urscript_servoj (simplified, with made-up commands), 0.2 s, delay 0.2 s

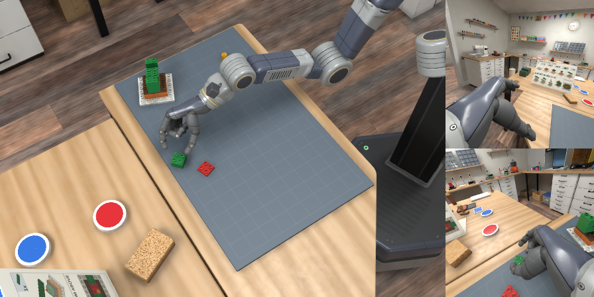R joints 29 32 -5 79 3 -55 59, 644 -440 71, 65 27 -71, 38 -93 0, 26, tips 15 19 124, 15 76 125, 7 43 75, -10 41 66, -21 39 59. L joints -74 65 69 144 -24 -91 -8, 427 105 286, 51 -57 -64, -85 -42 -30, 96, tips 15 12 123, 21 -106 124, 4 -106 125, -13 -107 122, -28 -104 102. Torso joints 587. Base. Camera 1055 90 1125, -39 -35 -85, -63 78 -4
right: servoj([0.5094, 0.5632, -0.0788, 1.3712, 0.0445, -0.9593, 1.0305])
right: rq_move(185)
right: set_thumb([0.015, 0.019, 0.124])
right: set_index([0.015, 0.076, 0.125])
right: set_middle([0.007, 0.043, 0.075])
right: set_ring([-0.010, 0.041, 0.066])
right: set_little([-0.021, 0.039, 0.059])
left: servoj([-1.2916, 1.1391, 1.1979, 2.5218, -0.4186, -1.5884, -0.1374])
left: rq_move(0)
left: set_thumb([0.015, 0.012, 0.123])
left: set_index([0.021, -0.106, 0.124])
left: set_middle([0.004, -0.106, 0.125])
left: set_ring([-0.013, -0.107, 0.122])
left: set_little([-0.028, -0.104, 0.102])
set_torso([0.587])
set_base([0.000, 0.000, 0.0000])

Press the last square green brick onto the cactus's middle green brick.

right: servoj([0.5031, 0.5454, -0.0773, 1.3488, 0.0360, -0.9194, 1.0379])
right: set_index([0.015, 0.077, 0.125])
right: set_middle([0.007, 0.043, 0.074])
left: servoj([-1.2907, 1.1390, 1.1986, 2.5217, -0.4175, -1.5889, -0.1377])
set_base([0.000, 0.000, 0.0002])
